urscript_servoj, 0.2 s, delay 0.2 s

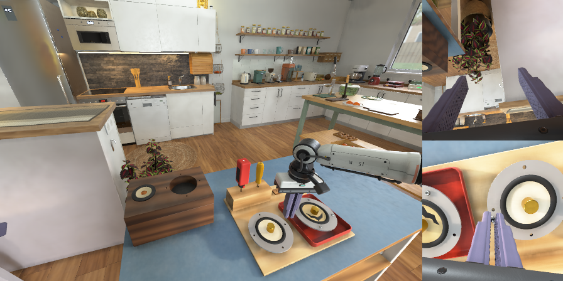R joints 75 89 -86 105 -94 79 -134, 364 -489 101, 0 -1 -100, 50 87 -1, 7. L joints 130 70 -124 128 -116 50 -125, 536 246 307, 74 -20 -65, 26 97 0, 80. Torso joints 398. Base. Camera 149 -46 598, 77 -45 -45, -50 -87 0
servoj([1.3053, 1.5491, -1.5013, 1.8266, -1.6329, 1.3860, -2.3351]) # right
rq_move(241) # right
servoj([2.2643, 1.2141, -2.1595, 2.2263, -2.0213, 0.8658, -2.1878]) # left
rq_move(96) # left
set_torso([0.398])
set_base([0.000, 0.000, 0.0000])

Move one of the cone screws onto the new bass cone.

servoj([1.2948, 1.5445, -1.5068, 1.8197, -1.6317, 1.3700, -2.3370]) # right
rq_move(255) # right
set_base([0.000, 0.000, 0.0002])
